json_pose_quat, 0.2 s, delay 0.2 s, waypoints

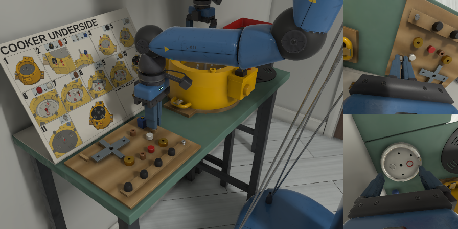R 549 -335 74, 0 0 -100, -98 21 0, 94. L 455 217 33, 0 0 -100, 5 100 0, 10. Base. Camera 88 840 520, 38 -75 -54, -89 -45 0
{"right": {"position": [0.549, -0.335, 0.074], "rotation": [0.000, -0.629, 0.778, 0.001], "gripper": 0.094}, "left": {"position": [0.455, 0.217, 0.033], "rotation": [0.000, -0.027, -1.000, -0.001], "gripper": 0.010}, "base": [0.000, 0.000, 0.000]}

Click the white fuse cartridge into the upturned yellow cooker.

{"right": {"position": [0.550, -0.335, 0.074], "rotation": [0.001, -0.625, 0.781, -0.001]}, "left": {"position": [0.457, 0.213, 0.063], "gripper": 0.000}, "base": [0.001, -0.001, -0.001]}
